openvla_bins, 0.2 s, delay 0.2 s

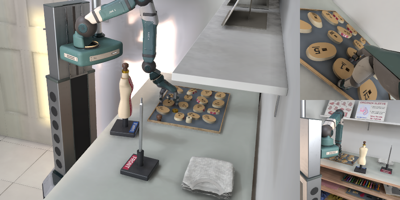R 106 12 1991, -1 88 47, 97 13 -22, 47, tips 15 4 124, 15 89 126, 6 43 74. Base. Camera 861, 3 -91 -42

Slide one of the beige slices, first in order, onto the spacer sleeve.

128 128 128 128 128 128 104 128 128 127 128 128 128 128 128 128 128 128 128
